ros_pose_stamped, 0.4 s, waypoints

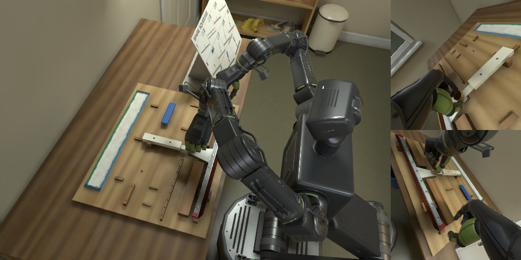R 367 -206 85, 0 1 -100, 84 55 0, 18, tips 15 24 124, 16 70 125, 6 43 74, -10 40 66, -21 39 60. L 425 33 63, 0 0 -100, -19 -98 0, 13, tips 15 -27 124, 15 -66 126, 6 -43 74, -10 -41 66, -21 -39 59. Base. Camera 289 621 945, 13 -59 -79, -96 -27 4
right_pose: {position: {x: 0.3666, y: -0.2060, z: 0.0847}, orientation: {x: -0.475, y: -0.880, z: -0.002, w: 0.004}}
right_gripper: {position: 0.0175}
right_thumb: {thumb_x: 0.0151, thumb_y: 0.0242, thumb_z: 0.1243}
right_index: {index_x: 0.0156, index_y: 0.0700, index_z: 0.1249}
right_middle: {middle_x: 0.0061, middle_y: 0.0435, middle_z: 0.0739}
right_ring: {ring_x: -0.0099, ring_y: 0.0400, ring_z: 0.0662}
right_little: {little_x: -0.0214, little_y: 0.0392, little_z: 0.0599}
left_pose: {position: {x: 0.4254, y: 0.0327, z: 0.0633}, orientation: {x: 0.996, y: -0.094, z: -0.001, w: 0.002}}
left_gripper: {position: 0.0134}
left_thumb: {thumb_x: 0.0149, thumb_y: -0.0265, thumb_z: 0.1243}
left_index: {index_x: 0.0150, index_y: -0.0665, index_z: 0.1257}
left_middle: {middle_x: 0.0065, middle_y: -0.0433, middle_z: 0.0741}
left_ring: {ring_x: -0.0100, ring_y: -0.0406, ring_z: 0.0656}
left_little: {little_x: -0.0214, little_y: -0.0387, little_z: 0.0593}
base: {forward: 0.0000, left: 0.0000, turn_left: 0.000}

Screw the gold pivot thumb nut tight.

right_pose: {position: {x: 0.3665, y: -0.2060, z: 0.0847}, orientation: {x: -0.475, y: -0.880, z: -0.002, w: 0.004}}
right_gripper: {position: 0.0174}
right_thumb: {thumb_x: 0.0152, thumb_y: 0.0240, thumb_z: 0.1243}
right_index: {index_x: 0.0155, index_y: 0.0699, index_z: 0.1248}
right_middle: {middle_x: 0.0065, middle_y: 0.0429, middle_z: 0.0740}
right_ring: {ring_x: -0.0099, ring_y: 0.0400, ring_z: 0.0657}
right_little: {little_x: -0.0216, little_y: 0.0395, little_z: 0.0592}
left_pose: {position: {x: 0.4254, y: 0.0329, z: 0.0632}, orientation: {x: 0.995, y: -0.095, z: -0.001, w: 0.003}}
left_gripper: {position: 0.0000}
left_thumb: {thumb_x: 0.0160, thumb_y: -0.0420, thumb_z: 0.1207}
left_index: {index_x: 0.0170, index_y: -0.0498, index_z: 0.1208}
left_middle: {middle_x: 0.0065, middle_y: -0.0434, middle_z: 0.0717}
left_ring: {ring_x: -0.0100, ring_y: -0.0406, ring_z: 0.0632}
left_little: {little_x: -0.0209, little_y: -0.0392, little_z: 0.0568}
